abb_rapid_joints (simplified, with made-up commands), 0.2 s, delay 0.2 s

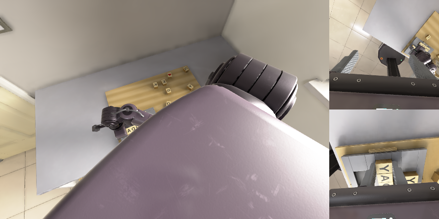R joints -3 1 -18 94 -28 -90 -16, 399 -84 41, 0 -1 -100, 89 -47 0, 33. L joints 144 15 -140 74 -81 57 130, 545 192 542, 0 0 -100, 0 -100 0, 110. Torso joints 869. Base. Head -50 64. Camera 96 -48 759, 28 -34 -90, -77 -64 0
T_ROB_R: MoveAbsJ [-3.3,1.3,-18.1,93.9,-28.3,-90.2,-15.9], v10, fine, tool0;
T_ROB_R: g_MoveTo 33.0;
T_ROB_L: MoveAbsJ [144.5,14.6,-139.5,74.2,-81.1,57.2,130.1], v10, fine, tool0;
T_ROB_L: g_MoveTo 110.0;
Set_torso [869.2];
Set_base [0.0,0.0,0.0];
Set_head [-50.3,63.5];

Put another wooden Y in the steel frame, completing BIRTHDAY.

T_ROB_R: MoveAbsJ [-3.2,1.3,-18.1,93.7,-28.2,-90.2,-15.9], v10, fine, tool0;
T_ROB_R: g_MoveTo 46.0;
Set_base [0.0,0.1,0.0];
Set_head [-50.1,63.5];
